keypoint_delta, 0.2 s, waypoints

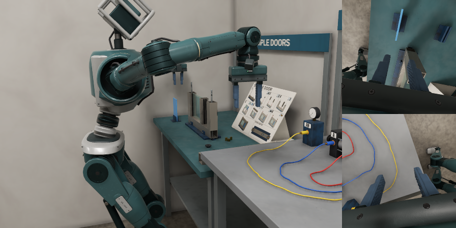R 236 214 1037, 0 100 0, -100 0 -6, 59. L 35 281 2115, 0 100 -1, 97 0 24, 35. Base. Camera 546, -1 22 97, 100 4 0

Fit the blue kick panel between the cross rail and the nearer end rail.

L484537529500500502500500502
